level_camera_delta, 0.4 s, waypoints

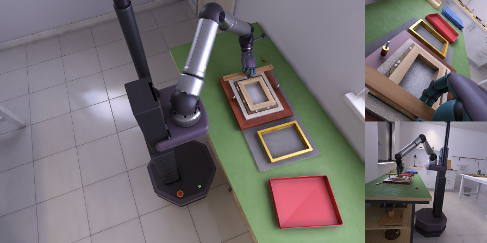R 333 1051 828, 0 100 0, 25 -1 -97, 23, tips 15 27 124, 23 65 125, 6 65 126, -10 43 56, -22 42 51. Base. Camera 1989, -4 90 44, 100 4 0

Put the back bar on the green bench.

R462544600500499500485t501513497i499494498m500494497r500499500l500500500 B500500500
